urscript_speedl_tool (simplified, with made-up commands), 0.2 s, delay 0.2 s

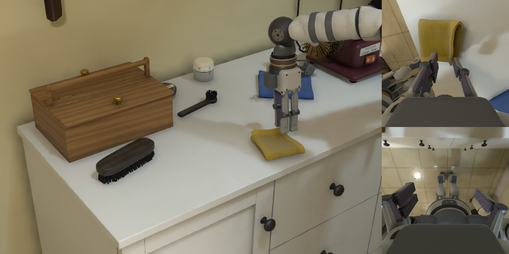R 585 544 1264, 0 100 0, 82 0 57, 120. L 226 756 1296, 6 99 -13, -41 14 90, 33. Camera 814, 0 51 86, 100 1 0

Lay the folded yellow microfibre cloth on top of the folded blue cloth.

right: speedl(in_tool([0.000, 0.000, 0.000, 0.00, 0.00, 0.00]), a=5)
right: rq_move(0)
left: speedl(in_tool([0.129, 0.040, 0.008, -0.28, 0.01, 0.00]), a=5)
left: rq_move(184)
